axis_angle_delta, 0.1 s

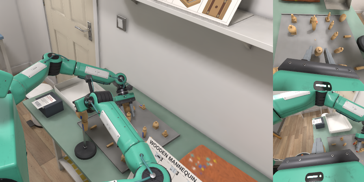R 385 230 1091, -27 79 -56, 95 32 1, 0. L 663 321 845, 2 -71 -71, -100 -3 0, 41. Base. Camera 247 -639 1795, 34 73 -60, 92 -39 5

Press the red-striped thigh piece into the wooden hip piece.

right position: 0.0 0.0 0.0; gripper: 0.1
left position: 0.0 0.0 -0.8; rotation: 0.65 -0.76 0.02 0.4
base: 0.0 0.0 0.0
